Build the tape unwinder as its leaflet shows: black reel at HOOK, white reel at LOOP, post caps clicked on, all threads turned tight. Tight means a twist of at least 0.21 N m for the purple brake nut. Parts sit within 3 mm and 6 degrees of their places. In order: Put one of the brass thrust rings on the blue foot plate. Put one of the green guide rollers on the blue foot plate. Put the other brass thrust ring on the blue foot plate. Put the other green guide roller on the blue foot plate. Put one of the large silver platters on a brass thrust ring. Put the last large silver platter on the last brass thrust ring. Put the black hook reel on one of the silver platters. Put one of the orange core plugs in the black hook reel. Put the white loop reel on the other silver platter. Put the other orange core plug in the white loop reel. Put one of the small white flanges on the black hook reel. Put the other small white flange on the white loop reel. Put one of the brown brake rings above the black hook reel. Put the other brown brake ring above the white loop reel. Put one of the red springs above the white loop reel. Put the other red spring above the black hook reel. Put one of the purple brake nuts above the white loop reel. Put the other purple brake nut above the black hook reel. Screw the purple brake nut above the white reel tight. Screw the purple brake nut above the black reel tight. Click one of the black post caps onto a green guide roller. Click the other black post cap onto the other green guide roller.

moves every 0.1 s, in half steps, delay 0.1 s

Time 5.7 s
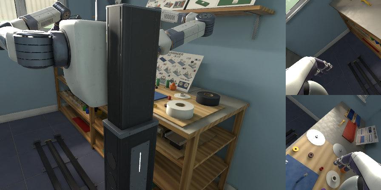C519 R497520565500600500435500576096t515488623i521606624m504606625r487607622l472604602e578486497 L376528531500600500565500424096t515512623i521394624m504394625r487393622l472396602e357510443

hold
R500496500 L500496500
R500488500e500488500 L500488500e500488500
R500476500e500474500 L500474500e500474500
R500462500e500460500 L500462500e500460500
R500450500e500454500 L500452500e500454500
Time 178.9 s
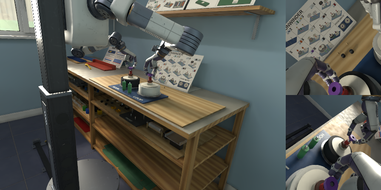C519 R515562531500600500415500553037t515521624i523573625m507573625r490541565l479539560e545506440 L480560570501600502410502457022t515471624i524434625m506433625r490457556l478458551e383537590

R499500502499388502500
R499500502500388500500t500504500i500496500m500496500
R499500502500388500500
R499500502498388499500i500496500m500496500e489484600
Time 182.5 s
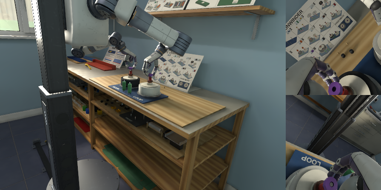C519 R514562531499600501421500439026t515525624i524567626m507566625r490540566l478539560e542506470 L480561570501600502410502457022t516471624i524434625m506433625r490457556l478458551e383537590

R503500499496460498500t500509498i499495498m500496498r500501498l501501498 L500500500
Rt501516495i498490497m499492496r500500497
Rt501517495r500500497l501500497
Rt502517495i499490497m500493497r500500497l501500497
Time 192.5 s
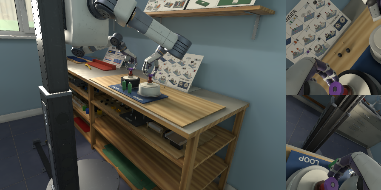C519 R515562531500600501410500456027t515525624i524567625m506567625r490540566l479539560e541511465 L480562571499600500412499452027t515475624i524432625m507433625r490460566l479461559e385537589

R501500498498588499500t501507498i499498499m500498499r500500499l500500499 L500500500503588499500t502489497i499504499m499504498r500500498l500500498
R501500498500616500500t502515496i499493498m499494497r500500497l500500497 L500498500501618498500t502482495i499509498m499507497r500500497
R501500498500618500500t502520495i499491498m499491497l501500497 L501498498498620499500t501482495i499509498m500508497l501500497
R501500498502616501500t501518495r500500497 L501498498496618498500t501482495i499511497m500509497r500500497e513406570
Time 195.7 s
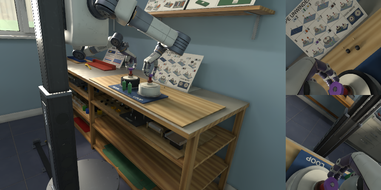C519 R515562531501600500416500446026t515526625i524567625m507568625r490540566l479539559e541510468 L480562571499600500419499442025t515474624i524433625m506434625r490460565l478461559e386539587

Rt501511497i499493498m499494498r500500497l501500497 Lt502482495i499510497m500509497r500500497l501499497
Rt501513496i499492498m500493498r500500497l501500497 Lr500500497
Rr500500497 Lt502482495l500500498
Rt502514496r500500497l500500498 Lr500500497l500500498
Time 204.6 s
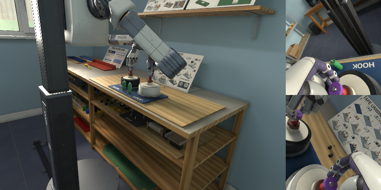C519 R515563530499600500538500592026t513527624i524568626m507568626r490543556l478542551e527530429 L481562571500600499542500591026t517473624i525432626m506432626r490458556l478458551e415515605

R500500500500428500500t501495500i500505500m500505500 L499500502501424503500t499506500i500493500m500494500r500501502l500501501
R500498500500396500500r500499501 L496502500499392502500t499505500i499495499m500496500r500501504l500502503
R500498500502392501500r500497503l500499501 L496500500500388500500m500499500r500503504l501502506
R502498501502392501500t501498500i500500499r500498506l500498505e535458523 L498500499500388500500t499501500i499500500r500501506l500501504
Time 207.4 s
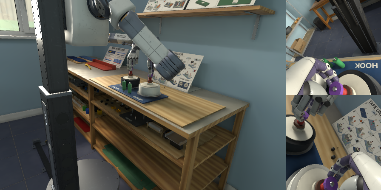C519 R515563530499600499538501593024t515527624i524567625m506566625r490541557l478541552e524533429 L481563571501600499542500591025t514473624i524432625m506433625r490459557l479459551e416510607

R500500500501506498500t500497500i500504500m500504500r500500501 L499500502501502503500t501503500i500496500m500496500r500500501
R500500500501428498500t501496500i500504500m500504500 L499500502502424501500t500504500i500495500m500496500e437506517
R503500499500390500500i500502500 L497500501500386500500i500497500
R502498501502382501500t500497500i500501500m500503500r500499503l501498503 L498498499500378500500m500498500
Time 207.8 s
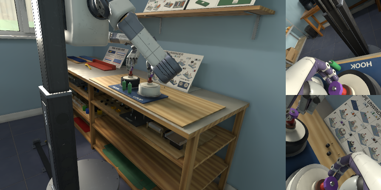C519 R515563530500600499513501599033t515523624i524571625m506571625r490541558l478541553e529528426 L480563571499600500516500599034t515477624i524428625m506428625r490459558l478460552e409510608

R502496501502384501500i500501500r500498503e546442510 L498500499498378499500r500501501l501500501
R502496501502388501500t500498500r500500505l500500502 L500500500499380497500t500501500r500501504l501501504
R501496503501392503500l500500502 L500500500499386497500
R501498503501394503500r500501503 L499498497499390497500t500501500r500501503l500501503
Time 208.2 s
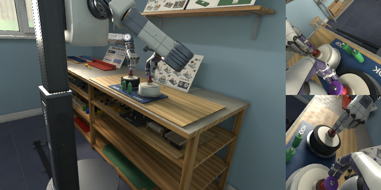C519 R515563530501600499449501586036t515521624i524572625m506573625r491540563l479540556e535520429 L480563572499600500448499586035t515478624i524428625m506427625r490460561l479461555e394511610

R501500503501394503500i500501500l500500502 L500498496499392497500t500501500r500500502l500500502e431534476
R499500502501394503500t500501500i500499500m500498500r500500502l500500503 L501498494499392497500t500498500i500502500m500503500r500499504l500500503e444580446
R499498502500390500500t500504500i500496500m500495500 L500500496501386498500t500496500i500504500m500505500e462600431
R499498502500388500500 L500498500501384498500i500504500m500505500
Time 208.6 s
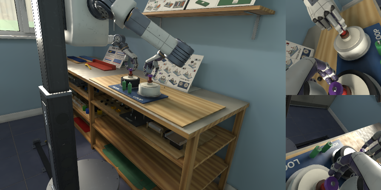C519 R515563530500600500405500531035t515522624i524572625m506572625r491540565l479539559e539518443 L480563571499600500404499529033t515477624i524429625m506429625r490460565l479461559e380517605

R499500502498384499500t500503500i500496500m500495500 L502498501501380498500t500496500i500504500m500505500
R499500502498382499500t500503501i500496501m500501500e504462606 L503498499501378498500t500499500i500501500m500501500
R501498503498410499500m500502500e511452580 L503496499501404498500t501496499i500502499m500502499
R502498501497452501500t500504499i499499499m500497499 L501496498503448499500t502487497i499505499m500505498r500500497l501499498
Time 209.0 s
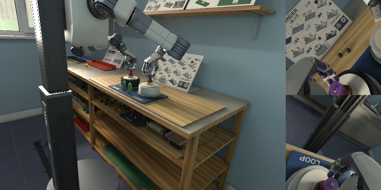C519 R515563531500600500410500456028t515525625i524567626m506569625r491540566l479539560e540514463 L480563571500600499412500452028t514475624i524432625m507432626r490460566l479461559e382534592

Rt501511497i499495498m500492498r499500497l500500498 Lt502480494i499509498m499510496
Rm500492498l501500497 Lm499508497r500500497l501500497
Rt501511497i499495499r500500497 Lt502484496i499509498r500500497l500500498
Rm500493498r500500497l501501498 Lt502487497i499508498m500505498l500500498
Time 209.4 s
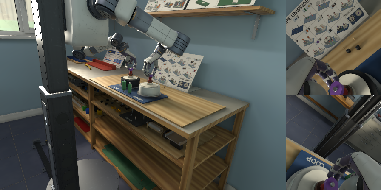C519 R515563531500600499416499446025t515527624i524566625m506568625r490540563l479540557e541510468 L480563571500600500419500441023t514472624i524433625m506435624r490460563l479461557e386539587

Rt501513496i499493498m500491497l501500498 Lr500500497l500500498
R500500500r500500497l500500498 Lt502487497m500504499l501499498
Rl500500498 Lt502488497i499506499r500499497l500499498
Rr500501497l500500498 Ll500499498
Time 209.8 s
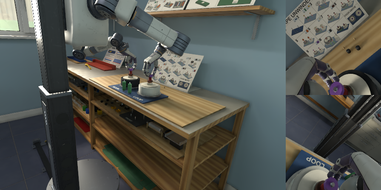C519 R515563531500600499416499446024t515528624i524566625m506567625r490540560l479540555e541510468 L480563571500600500419500441023t514473624i524433625m506435625r490460559l479460554e386539587

Lt502489497r500499498l500500498
Rt500513497i499494499r500501498l500501498 Lt502490498m501503499l500499498
Lt502489497r500499499
R502500501501510498500 L500500500500510500500t502488497m500504499r499499499
R502502501503544499500r500501499l500501499 L501500498498546499500r499499499
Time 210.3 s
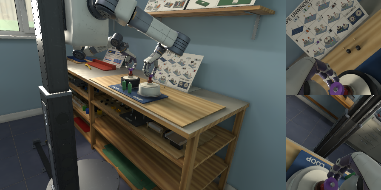C519 R515563531500600499416499446024t515528624i524566625m506567625r490541557l478541552e541510468 L480563571500600500419500441024t515473624i524433625m506435625r490458557l478459551e386539587

R500502500503580499500t501511497 L501500498497584501500r500499499
R502500501503604499500t501512497m500491497r499501499e508512410 L501502498499608502500t502493498i499504498m500502499r500499499
R502500501500606500500t501513496m500490497r499501499 L501502498500610500500
R502500501500606500500t500515496i498493498 L501502498498610499500t502492498i499505499
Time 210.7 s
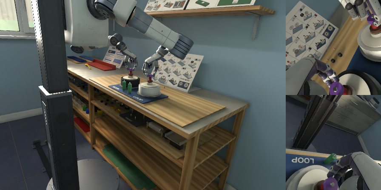C519 R515563531501600500400501496024t516528624i524566625m506567625r490542556l478542551e542512458 L480563571499600501400499494024t515473624i524433625m506435625r490457556l478458551e380529596

R503502499502608501500t500514496 L500500500497610501500t502486496i499508498m500505498
R503502499503608499500 L500500500497610501500t503481494i499511497m500508497e542468528
R503500499501606498500t500513496i499494498m499491497 L500500500497610501500t503480494
R503502499501604498500 L500500500498610499500i499512497
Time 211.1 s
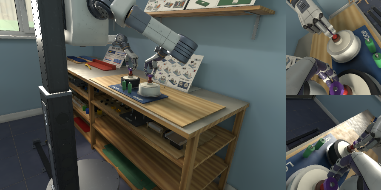C519 R515563531500600499423501564024t516528624i524566625m507567625r490543556l478542551e541514439 L481563571500600501422499563023t515472623i524433625m506435624r490457556l478458551e383518605

R503502499500602500500 L500500500498610499500
R503500499500602500500t499515496i499493498m500490496 L498500499500608500500t502482494i498512497
R502502501500602500500t499513497i499494499m500492497 L498500499499606502500t501488497i498508498m500505498
R500502500501604498500t500505499i499498500m500497499 L500500500501608503500t501495499i499503499m500502499
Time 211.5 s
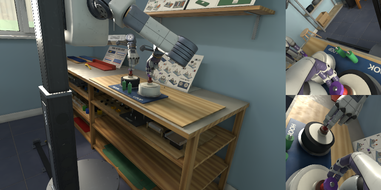C519 R515563531500600499481501598023t516528624i524566625m506566625r490543556l478542551e538515428 L481563571500600500485500599023t514471624i524432625m505435625r490457556l478458551e398517606

R500500500501596498500t500499500i500501500m500501500 L500500500502600501500t501501500i501499500m500499500
R503500499501534498500t500497500i500503500m500503500 L500500500500536500500t501503500i501497500m500497500
R502502501498458499500t500495500i500504500m500504500 L497500501500456500500t501504500i501495500m500495500
R500500500498410499500 L496500503500404500500t500503500i500496500m500496500
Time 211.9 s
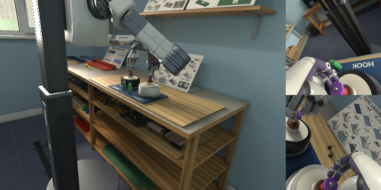C519 R515563530500600500523500597029t516525624i525569625m506569625r490543556l478542551e532524428 L481563571500600500528500596028t515474624i524430625m505433625r490457556l478458551e414516604

R499498502500398500500t500498500i500502500 L497500501500392500500t500503500i500499500m500497500r500501502l500501501e402506510
R502498501502398501500t500499500m500502500r500498503l500500502 L500500500500392500500i499500500m501498500r500503503l501503503
R502500501501398503500i499501500r500498506l501498505 L500500500500394500500t500502500r500502506l501502505
R502500501501396503500t499499500i499501500r500498506l500499503 L500500500501390498500m501499500r500501504l500501503
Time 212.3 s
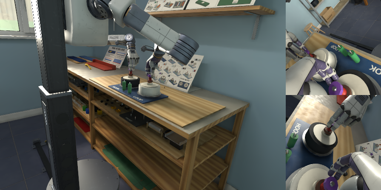C519 R515563530501600499457501590035t516522624i525572625m506572625r490541558l478542553e539513429 L480563571499600500459499591034t515477624i524427625m506428625r490459558l479461553e397517606

R499498502501394503500r500500502l501498504 L500498500499388497500l500500502
R499498502500394500500r500500502 L499498497499390497500r500500502l500499503
R498498504500394500500i500499500m500499500r500500504l501499504 L499498497499392497500i500501500r500500505l501500504
R499498502499394502500t500504500i500495500m500495500 L502498496501392498500t500496500i500504500m500504500
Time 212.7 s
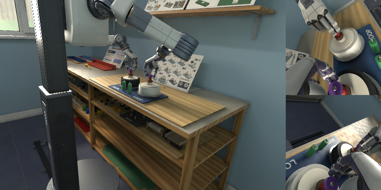C519 R515563530502600500409501541036t515522624i524572625m506573625r490540563l479539557e542512441 L480563571498600500409499541036t515478624i524427625m507428625r490460563l478461557e382518605

R499500502499394502500 L504498497501390498500i500504500
R499500502499394502500t500504500i500495500m500495500 L504498497502388496500i500504500m500504500
R501500503498392499500t500503500m500496500 L503496499502388496500t500497500i500504500m500504500
R501498503498418499500t500499500i500499500m500499500 L501496498501440498500
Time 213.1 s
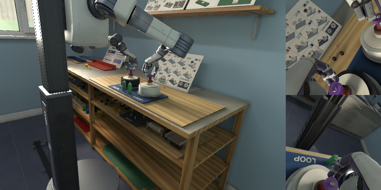C519 R515563531500600501407501463027t515526624i524568626m506567626r490540566l479539560e542510463 L480563571500600499408500460028t515475624i524432625m507432625r490460566l479461559e383533593

R502498501498456499500t500507499i499495499m500497499r500500499l500500499 L500498500502524501500t500500501i499500500m499500500
Rt501515496i499491497m500493497r500500497l500500497 L499500502502590501500t501494499i499503499m499504499r500500499l500500499
Rt502519495i499488497m500490496l501500497 L500500500500616500500t501485496i499508498m500507497r500500497l500500497
Ri499489497r500500497 L500498500498616499500t501480494i499511497m500509496
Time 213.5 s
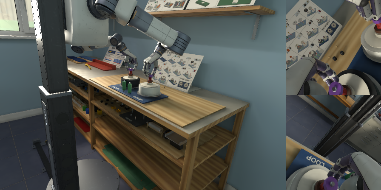C519 R515563531500600501416501445024t515528624i524567625m506566625r490540564l478539558e541510468 L480563571499600500401499487025t516473624i523433625m506433625r490460566l479461559e381529596

Rt502518494i498487496m500490496r500500497l501501497 L502498501498612499500t500482494r500500497l501500497
Rt502517495i498488497 L502498501498610499500t500482494i499511497m500510497r500500497
Rt502515496i499489497m500491497r500501497l500500498 L502498501496608498500r500500497l501499498
Rt502514496m500492497r500501497l500500498 L502498501496608498500r500500497l500499498
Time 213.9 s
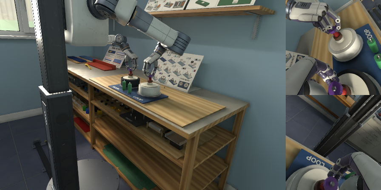C519 R515563531500600500416501446023t515529624i524567626m506566625r490540560l479540554e541510468 L480563571499600501424499565023t516471624i524434625m506433625r490460561l479461555e385516607

Rt502513497i499490498l500501498 L502498501498614499500r500500497l500500498
Rt502511497i498491498m500493498r500501498l500501498 L503498499498618499500t499483495l500500498
Rt502510497i498492498m500494498r500501498 L503498499500618500500t499484495r500499498l500499498
Rt502509498l500501499 L503498499500618500500t500489497i499507498m500507498l500499499e610480496
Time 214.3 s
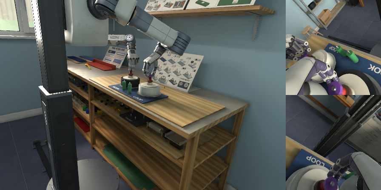C519 R515563531500600500416501446024t515528624i524567626m506566625r490542557l478541552e541510468 L480564571500600500491500600023t515471624i524434625m506433625r490460558l479460552e402515607

Rt502508498i499493498m500495498r500501499l500501499 L503498499500620500500t500497500i500501500m500502500r500500501l500500501
Rt502509498 L503496499499592502500t501501500i500498500m500498500
L502498501499512502500t501503500i500496500m500496500
Rt502510498i499492498m500494498 L500500500502432501500t500504500i500495500m500495500e443502514
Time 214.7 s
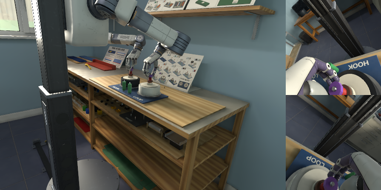C519 R515563531500600500416500446024t515528624i523567626m506566625r490542556l478542551e541510468 L481563571500600500548500588027t516474624i524432625m506432625r490460559l479460553e417512605

Rm500493498 L497502501502390501500t499503500
L498498499500382500500r500500501l500501501
Rt502509498m500494498 L500500500498380499500t499502500r500500502l500501503
Rt502506499i500494499m500496499 L501500498499382497500l500501504
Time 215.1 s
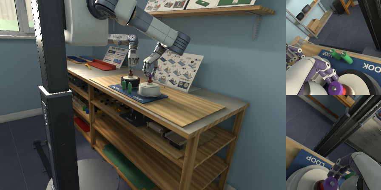C519 R515563531501600500416501446024t515528624i524567626m506566626r490542556l478542551e541510468 L480563571499600500480499598034t516477624i524428625m506427626r490460560l478460554e403513608

L499500497501384498500t500502500r500500502
Rt502507498m500495498 L500498496499386497500r500500502l500500503e419520483
Ri499494498m500496498 L500498496499386497500t500501500i499500500r500500502l501500502e434562454
Rt502505499e504494500 L502498496499386497500t500496500i499505500m500506500r500500504l501500502e451582438
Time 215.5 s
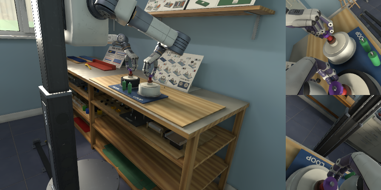C519 R515563531500600500416501446024t515528624i524567626m506566625r490542556l478542551e541510468 L480563571499600500412499548036t515479624i524428625m506427626r490460563l478461559e382518605

Rt502506499r500500501 L501498498500384500500
R503500499t502510497i499493498m500495498 L503498499501382498500t500496500i500505500m500506500
Rt502513497i499491498m500493498r500501500 L503500499501380498500t500496500i501500500m500501499
L503498499501386498500t499500500i500501500m500502499
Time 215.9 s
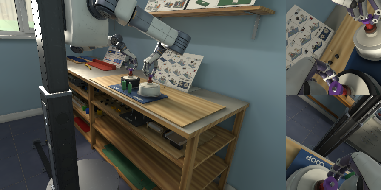C519 R515563531500600501416501446024t515528624i524567625m506566625r490542557l478542551e541509468 L480563571499600499402499482027t515475624i524432626m506433626r491460566l479461560e379529596

Rt503514496 L503496499501424498500t501492498i499505499m500505498r500500499l500500499
Rt503513496 L501498498503466499500t502485496i499509498m499510497r500500497l500500497
Rt503511497i498492498m500494498 Lt502480494i499510497m499511496l501500497
Rt502509498 Lr500500497
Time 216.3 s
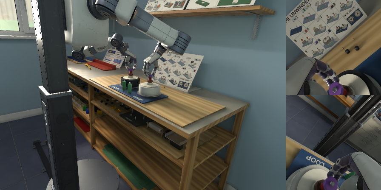C519 R515563531500600501416501446023t515528624i524567626m506566626r490543556l478542551e541509468 L480563571501600500419500442024t515473624i524433625m506434625r491460564l479461558e385540586

Rm500495498 Lt502481494i498511497m500511496r499500497l501499497
R503500499500524500500t503518494i498488496m500490496r499499501l501500501 L503498499500522500500t503471489i497516495m500515494
R503500499500564500500t505531487i498481494m499484493 L503500499501562503500t505463484i497521493m500519492r500500497l500500498
R503500499500600500500t506537483i497478492m499481491 L500500500501596503500t505462483r500499497l500500498
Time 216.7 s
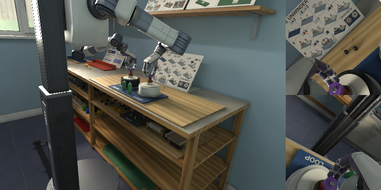C519 R515563531500600500411501454023t515529624i524567625m506566625r490543557l478542551e541509467 L480563571500600500413500450022t515472624i524434625m506435625r490460561l479460555e385540586

R502500496500614500500t506538483i497477492m499480491r500501499e507512400 L500498500500608500500t505461482m499519491l500500498
R502500496499616502500t506537483m500482492l500500499 L498498499498610499500t505464484i496519493m499518492r500499498l500499498
R502500496502616501500t506535484i497478492m500483492 L500500500498610499500t504467486i496517494m500517493r500499498e504440549
R500500496502616501500t506532486i496480493m500485493r500500499 L500500500498610499500t503470488i496516495m501515494l500499499
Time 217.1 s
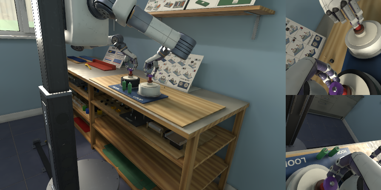C519 R515563531501600499407501536021t514529624i525566626m506565625r490543556l478542551e542512445 L480563571499600501404499529021t517471624i525435625m505436625r490459557l479460552e380523601

R500500496502616501500t506529488i496482494m500486494 L500500500498610499500t501472489i497515495m500514494r499499499l500499499
R499500497502616501500t506526490i496483495m500487495e478512417 L500500500497610501500t500474490m500513494r499499499
R496500498502616501500t506525491i497484495m500487495e454552431 L500500500499612502500t500475491i497515495m500513495r500499499
R498500499502616501500t507524492m500488495e435580451 L498500499500612500500t499476491m501512495r500499499
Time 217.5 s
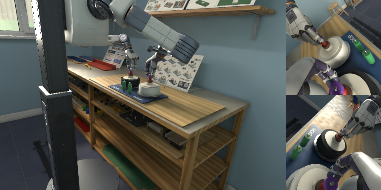C519 R515563531500600499449501586021t513529624i525566626m506565625r490543556l478542551e540513432 L481563571500600500441500581022t518471624i525434625m505436625r490458556l478459551e387519605

R499500497500618500500t508523492i497486495 L498500499500614500500t498477492i497514495
R501498498501612498500t510522493i497487496 L498500499500606500500t496477492
R500498500501600498500t511521493m499488495 L500498500500596500500
R500498500501574498500t512522493m499487495 L501498503500570500500t493474491i499514496m500513495
